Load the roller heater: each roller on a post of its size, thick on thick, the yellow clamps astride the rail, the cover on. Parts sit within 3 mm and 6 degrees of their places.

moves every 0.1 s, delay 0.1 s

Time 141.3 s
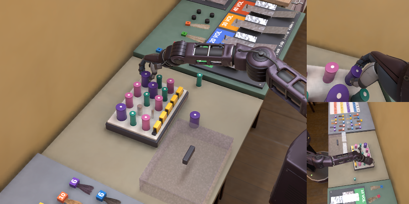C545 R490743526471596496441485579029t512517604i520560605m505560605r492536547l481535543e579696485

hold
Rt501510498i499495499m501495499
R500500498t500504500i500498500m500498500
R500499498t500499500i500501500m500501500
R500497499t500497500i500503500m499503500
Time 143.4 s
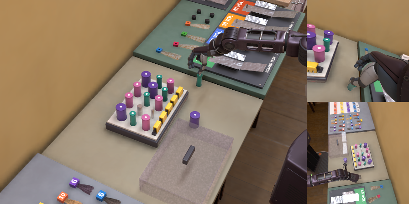C545 R539744537479597485437499578029t513518605i520560606m505560605r492534555l482532550e624693497

hold
hold
hold
R500504498
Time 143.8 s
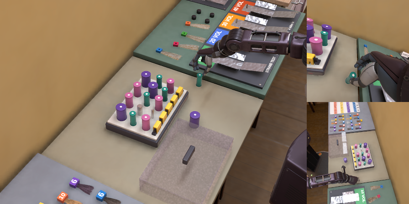C545 R541746537480597484437500578029t513518605i520560606m505560605r492534555l482532550e625694497

R500510498
R500516499
R500516499t500506500i500493500m500495500
R500512499
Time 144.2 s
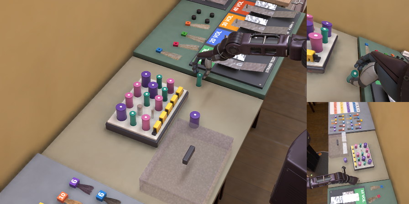C545 R541750537480597484437500578029t513518605i520560606m505560605r492534555l482532550e624696497

R500506499t500506500i500493500m500495500
Rt500505500i500493500m500495500
Rt500500499i500498499m500495500
Rt500502500i500497499m500499500
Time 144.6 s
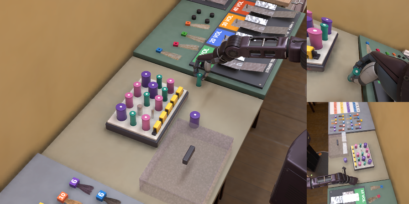C545 R541753537480597484437500578017t513524605i520552607m505554606r492534555l482532550e624697497

Rt501508498i499495498m500498499
Rt501514496i499493498m500497498r500500498l500501498
R499495498t501517495i499491497m500494497l501500498
R499487497t501515495r500500497l501500498
